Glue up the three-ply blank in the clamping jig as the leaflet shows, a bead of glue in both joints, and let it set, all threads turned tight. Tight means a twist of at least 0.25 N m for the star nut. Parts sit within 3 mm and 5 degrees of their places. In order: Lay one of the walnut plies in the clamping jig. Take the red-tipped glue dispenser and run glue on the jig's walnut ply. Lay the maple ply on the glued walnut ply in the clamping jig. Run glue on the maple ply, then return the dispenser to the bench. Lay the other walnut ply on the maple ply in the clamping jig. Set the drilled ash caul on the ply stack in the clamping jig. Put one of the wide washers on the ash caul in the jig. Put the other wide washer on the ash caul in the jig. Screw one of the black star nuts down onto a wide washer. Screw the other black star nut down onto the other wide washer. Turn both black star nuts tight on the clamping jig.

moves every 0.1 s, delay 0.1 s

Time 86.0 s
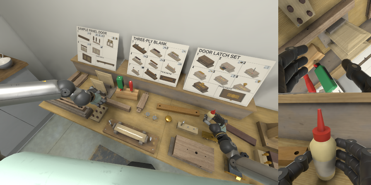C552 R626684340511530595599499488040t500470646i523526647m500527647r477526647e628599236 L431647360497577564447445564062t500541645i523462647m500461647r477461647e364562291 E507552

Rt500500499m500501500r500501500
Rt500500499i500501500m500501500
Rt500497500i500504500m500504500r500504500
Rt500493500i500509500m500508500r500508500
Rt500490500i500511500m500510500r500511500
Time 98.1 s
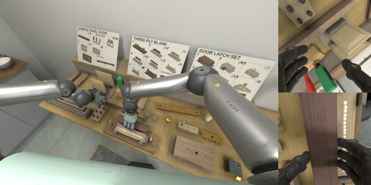C552 R487672322498600497462497407045t500467645i523529646m500529647r477529647e549568316 L432647360497577563447445564062t500541645i523462647m500461647r477461647e365562291 E507552

R494506487
R492507483
R492507483
R493508484
R494510486500499500500
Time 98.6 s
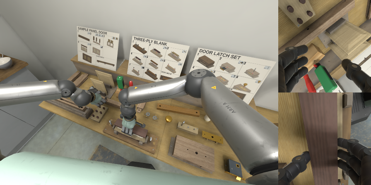C552 R484675314498600497462497407045t500467645i523529646m500529647r477529647e548571316 L432647360497577564447445564062t500541645i523462647m500461647r477461647e365562291 E507552

R496512492
R498514498
R498515501
R499514501
R499509501
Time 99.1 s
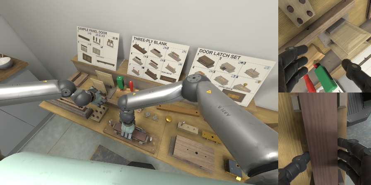C552 R483681310498600497463497407045t500467645i523529646m500529647r477529647e546575315 L432647360497577563447445564062t500541645i523462647m500461647r477461647e365562291 E507552

hold
hold
hold
R499501502500500500500
hold
hold
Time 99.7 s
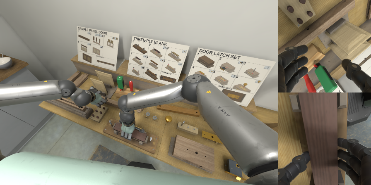C552 R483681310498600498463497407045t500467645i523529646m500529647r477529647e546576315 L432647360497577563447445564062t500541645i523462647m500461647r477461647e365562291 E507552

hold
R498503502t500515496i500492498m500492498r500492498
R499504502t500507498i500497499m500496499r500496499
R499506501t500499500i500501500m500500501r500501500
R500506501m500501500
Ri500501500r500501500
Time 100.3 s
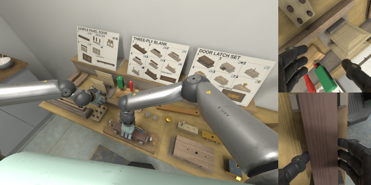C552 R483681310498600498463497407047t500465645i523530646m500530647r477530647e546576315 L432647360497577564447445564062t500541645i523462647m500461647r477461647e365562291 E507552

R499503502t500499500i500501500m500501499r500501500
Rt500498500i500502500m500502500r500502500
Rt500494500i500507500m500507500r500507500
Rt500493500i500508500m500508500r500508500
Rt500496500i500506500m500506500
Rr500503500
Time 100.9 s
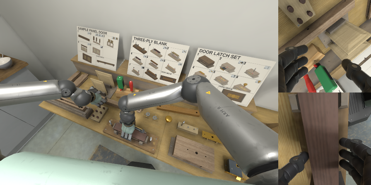C552 R483682310498600498463497407058t500461645i523536646m500536647r477536647e546576314 L432647360497577563447445564062t500541645i523462647m500461647r477461647e365562291 E507552

hold
hold
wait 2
R499494501
R499483501
R504478504503500502500
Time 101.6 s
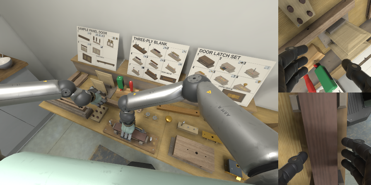C552 R483679310498600498463497407062t500459645i523539646m500539647r477539647e546576314 L432647360497577563447445564062t500541645i523462647m500461647r477461647e366562291 E507552

R511478508508500505500
R527482515516499509500
R542486522524498512500
R553488525527498511500
R555490526525498507500e578486481
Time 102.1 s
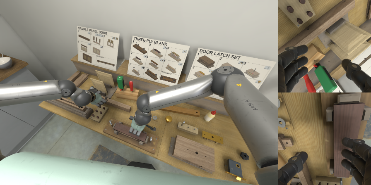C552 R497668318483595526464518409062t500459645i523539646m500539647r477539647e568568316 L432647360497577563447445564062t500541645i523462647m500461647r477461647e366562291 E507552

R556492529523499501500e569485478
R555494529519499497500e563488472
R555498530513500493500e563497467
R557502531507500490500e557502463
R555505531501500490500
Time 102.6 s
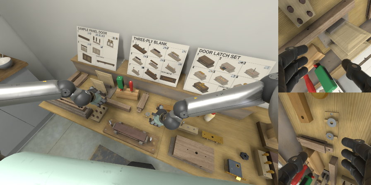C552 R528664334485582556466549420062t500459645i523539646m500539647r477539647e601564305 L431647360497577564447445564062t500541645i523462647m500461647r477461647e365562291 E507552

R557508533495499489500
R554511533488499490500
R554513533481499491500
R552515531476499493500
R548515529473499496500e491489508
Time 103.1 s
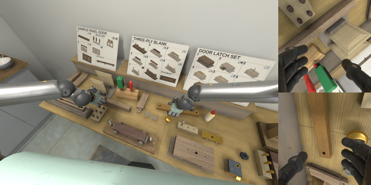C552 R558669351499592538477537410062t500459645i523539646m500539647r477539647e611559298 L431647360497577564447445564062t500541645i523462647m500461647r477461647e365562291 E507552

R540513525473500498500e483498513
R529509519477500500500e483507511
R516507511484500501500e488509507
R506504506492500501500
hold
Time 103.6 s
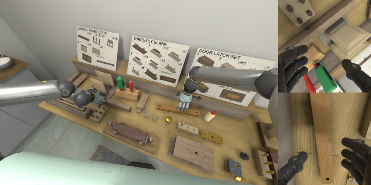C552 R575675359500600500479500402062t500459645i523539646m500539647r477539647e599561306 L431647360497577563447445564062t500541645i523462647m500461647r477461647e365562290 E507552

hold
hold
R499512503t500501500
R498523504t500506500i500497500m500497500r500497500
R497528504501500499500t500501500i500499500m500499500r500499500
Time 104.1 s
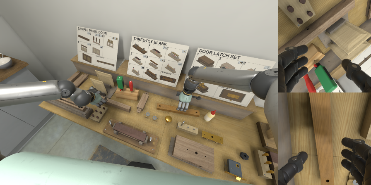C552 R575678359500600499479499402062t500459645i523539646m500539647r477539647e597563307 L431647360497577564447445564062t500541645i523462647m500461647r477461647e365562291 E507552

R497528504t500505500i500497500m500497500r500497500
R498524503t500500501i500499500m500499500r500499500
R499519502t500500501
R500516502t500499500
R500516502
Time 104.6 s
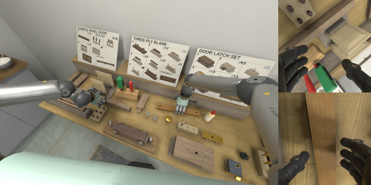C552 R574689360501600500479500402057t500462645i523537646m500537647r477537647e592571308 L431647360497577564447445564062t500541645i523462647m500461647r477461647e365562291 E507552

R499516502
R499514503
R500509502
hold
hold
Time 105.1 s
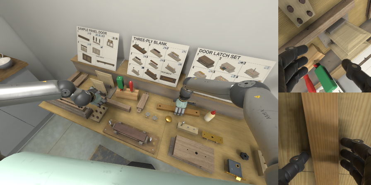C552 R574695360501600500479501402057t500462645i523537646m500537647r477537647e589576308 L431647360497577563447445564062t500541645i523462647m500461647r477461647e365562291 E507552

hold
Rt500502500i500498500m500498500r500498500
R499502502t500505500i500495500m500495500r500495500
Rm500495500r500495500
Rt500505500i500495500m500495500r500495500
Rt500505500i500495500m500495500r500495500
Rt500505500i500495500m500495500r500495500
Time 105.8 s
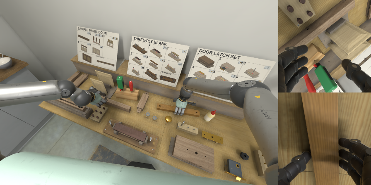C552 R574695360501600501479501402048t500466645i523532646m500532647r477532647e589576308 L431647360497577564447445564062t500541645i523462647m500461647r477461647e365562291 E507552

Rt500505500i500495500m500499500r500498500
Rt500501500i500501500m500499500
Rt500508498i500497499m500495499r500495499
Rt500516495i500492498m500491498r500491498
R500500502t500522493i500488498m500488497r500487497
R500490502t500521493i500489498m500488497
R499479502t500522493i500488498m500487497r500487497
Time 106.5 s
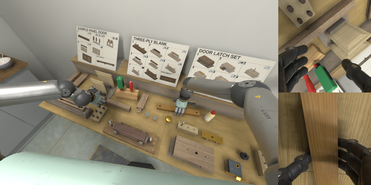C552 R574694360501600500479501402040t500471645i523528646m500528647r477528647e589576308 L431647360497577563447445564062t500541645i523462647m500461647r477461647e365562291 E507552

R496472501503500500500i500488497
R491470497507500500500
R482470492514501499500e547479476
R473470488520501499500e550494467
R465467485524501500500
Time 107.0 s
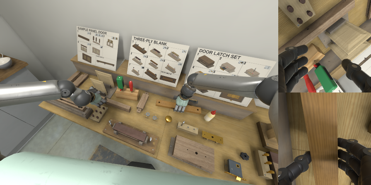C552 R568678357502599517478517404039t500471645i523528646m500528647r477528647e602566303 L431647360497577563447445564062t500541645i523462647m500461647r477461647e365562290 E507552

R458463482525501503500
R451463479523501505500
R448464479519501507500
R446470479514500509500
R444479477508500511500
